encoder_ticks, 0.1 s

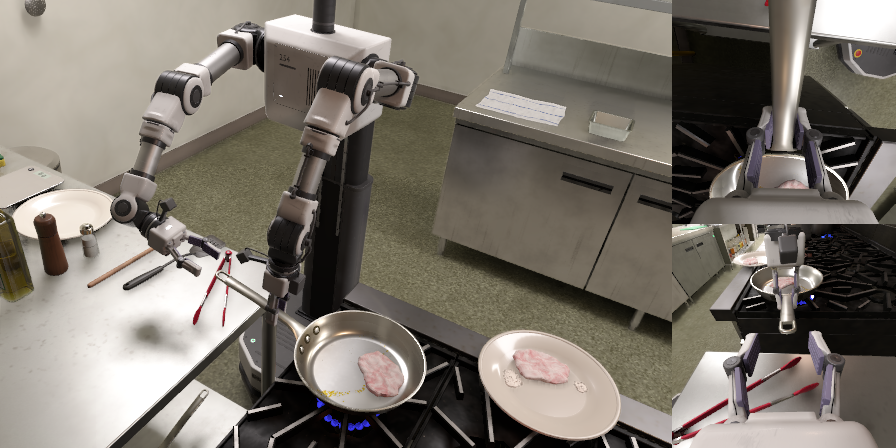R joints 90 -15 48 84 -73 45, 640 113 151, -13 95 -28, 99 13 -1, 59. L joints 112 9 81 5 -30 84, 623 302 89, 2 -10 -99, -99 -13 -1, 24. Torso joints 840. Camera 1325 843 917, -72 -42 -55, -55 83 8
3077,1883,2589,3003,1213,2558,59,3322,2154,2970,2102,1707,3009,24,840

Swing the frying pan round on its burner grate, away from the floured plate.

3078,1883,2591,3003,1213,2556,60,3323,2155,2970,2101,1704,3015,0,840
